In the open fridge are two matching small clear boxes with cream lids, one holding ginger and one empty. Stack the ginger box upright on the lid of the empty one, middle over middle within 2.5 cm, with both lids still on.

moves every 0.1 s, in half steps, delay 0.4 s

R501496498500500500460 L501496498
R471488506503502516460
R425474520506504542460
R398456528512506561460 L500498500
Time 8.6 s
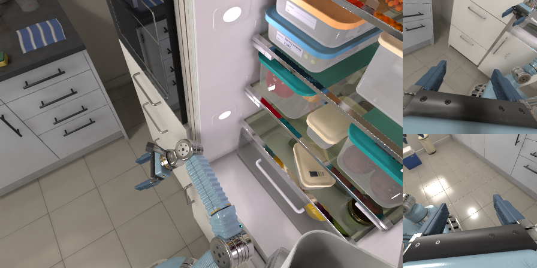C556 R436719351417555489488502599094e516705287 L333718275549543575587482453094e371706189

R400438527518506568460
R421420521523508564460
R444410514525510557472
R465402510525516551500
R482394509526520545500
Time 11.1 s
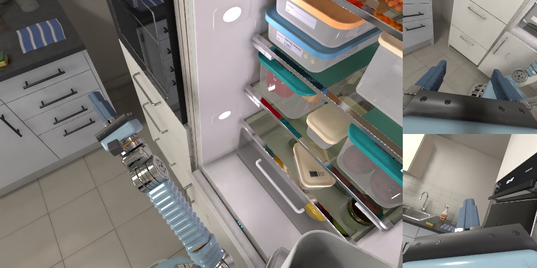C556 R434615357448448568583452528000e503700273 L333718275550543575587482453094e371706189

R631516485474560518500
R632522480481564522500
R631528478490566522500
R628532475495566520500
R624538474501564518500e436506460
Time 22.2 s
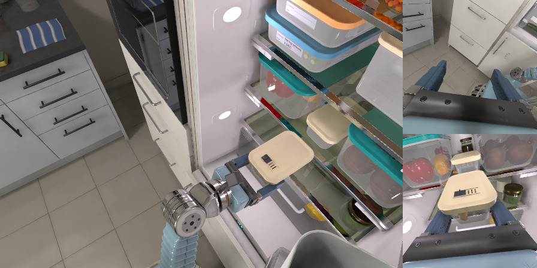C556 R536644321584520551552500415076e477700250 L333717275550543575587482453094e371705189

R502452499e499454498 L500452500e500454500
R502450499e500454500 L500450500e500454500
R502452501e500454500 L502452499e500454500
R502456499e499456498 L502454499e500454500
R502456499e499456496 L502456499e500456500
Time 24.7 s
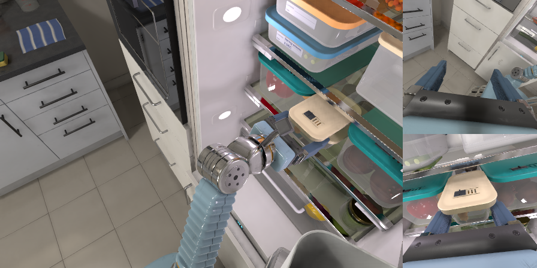C556 R557620334583521551552500415076e488670260 L333690275550543575587482453094e371678189

R522504512
R512502505
hold
hold
R502500499500500500510
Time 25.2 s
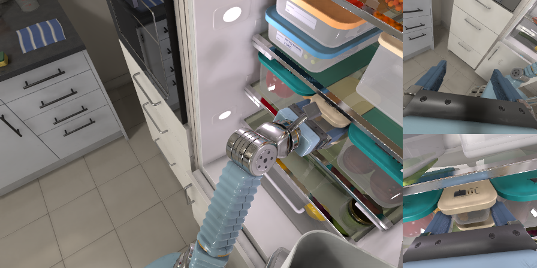C556 R569620342583521551552500415076e495670269 L333690275550543575587482453094e371678189

R502500499500500500509
hold
hold
hold
hold
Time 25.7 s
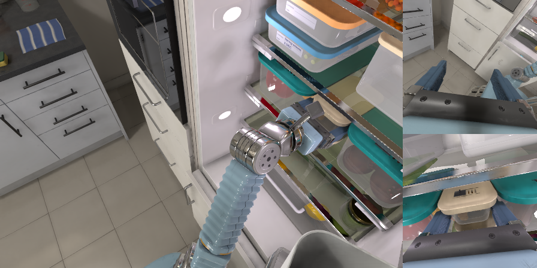C556 R571621343583520551552500415086e496670269 L333690275550543575587482453094e371678189

R499498498
R489498491
R474496483
R451496466
R433498457e456500448
R420500446e447504438
R420504446e450508442
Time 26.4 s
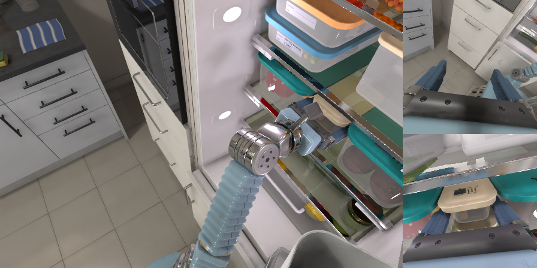C556 R569621342584520551552500415085e495670268 L333690275550543575587482453094e371678189

R430506454e458510450
R446504466e468508463
R470502482
hold
hold
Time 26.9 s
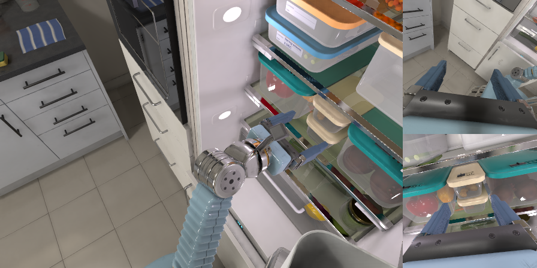C556 R552621331584520551552500415085e485671255 L333690275549543575587482453094e371678189

hold
hold
hold
hold
R504498499
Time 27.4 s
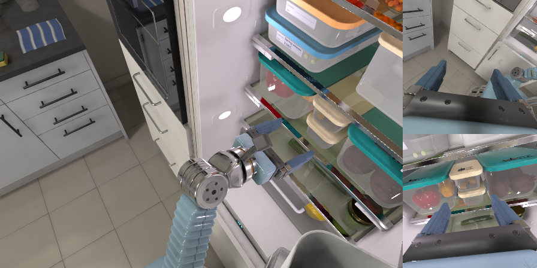C556 R546622327584520551552500415085e480672250 L333690275550543575587482453094e371678189

hold
hold
hold
hold
hold
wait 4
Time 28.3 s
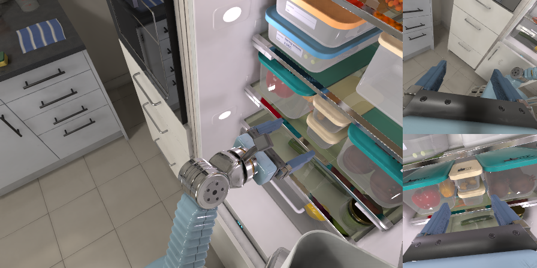C556 R547622327583520551552500415085e481672250 L333690275550543575587482453094e371678189

hold
hold
hold
hold
hold
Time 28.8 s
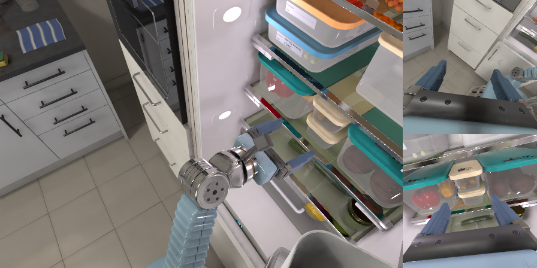C556 R547622327583520551552500415085e481672250 L333690275550543575587482453094e371678189

done
